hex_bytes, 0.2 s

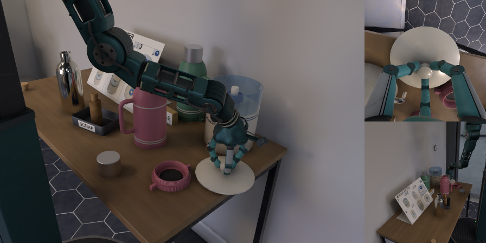R 148 533 704, 0 100 0, -90 0 -43, 26, tips 0 -22 152, 18 10 151, -19 11 152. Base. Camera 571, 2 48 87, 100 -4 0

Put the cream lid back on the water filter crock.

7FF8017577FC7FE755EDD80081D7F07E67F57ED81D7ED7EA800800800
